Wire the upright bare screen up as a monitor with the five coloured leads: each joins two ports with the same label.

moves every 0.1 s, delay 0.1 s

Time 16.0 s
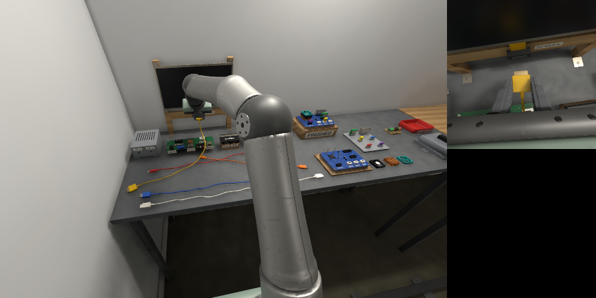C540 R474607434493584554599499514027e521545324 E490540

R500502504500498501500
hold
hold
hold
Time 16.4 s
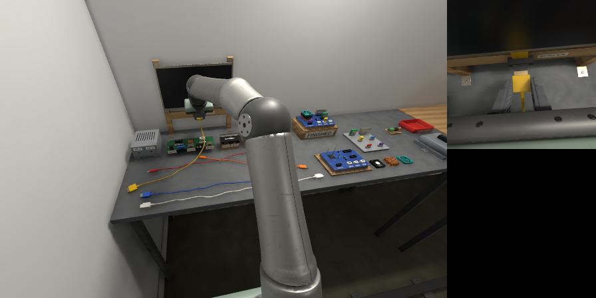C540 R474607436490583554598500518027e522546325 E490540

R499500502496501499500
R499500505493500498500
R498501507
R499500507
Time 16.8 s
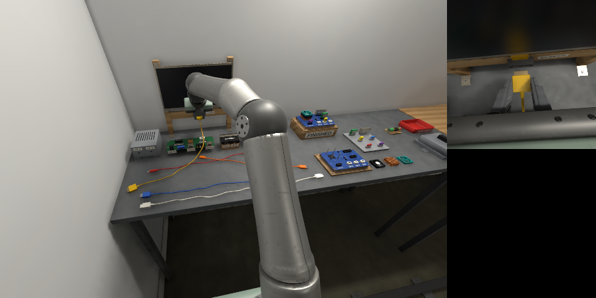C540 R474608437491587549598500518027e520550329 E490540

R499500508
R499500510500500500500
R498500514501501500500
R497501518
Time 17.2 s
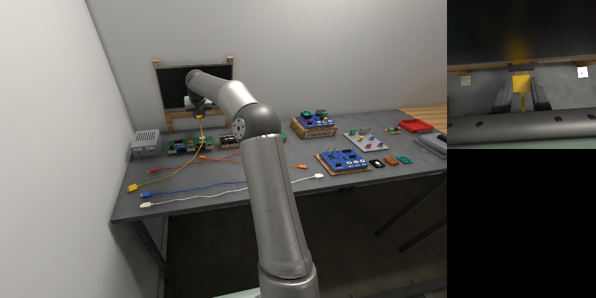C540 R473607439492589546598499518027e519554333 E490540

hold
hold
R499505507
R500505502
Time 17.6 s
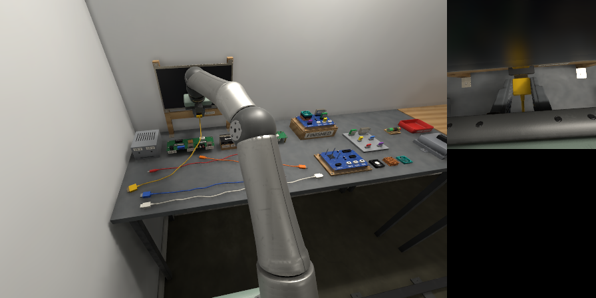C540 R473606441493589546598499518027e518554333 E490540

R500505501
hold
hold
R500502500503500501500
